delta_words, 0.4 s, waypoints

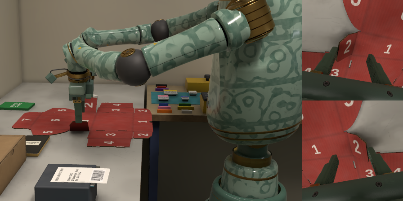R -224 396 1606, 0 98 -20, -2 20 98, 61. L -218 395 1350, -1 98 21, -3 -21 98, 61. Base. Camera 1260, 1 25 97, 100 -2 0

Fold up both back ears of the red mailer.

R right 1 up 8 near 58 tipnear 11 tipright 1 close 27 L left 1 up 10 away 56 tipaway 11 close 27 B500500500
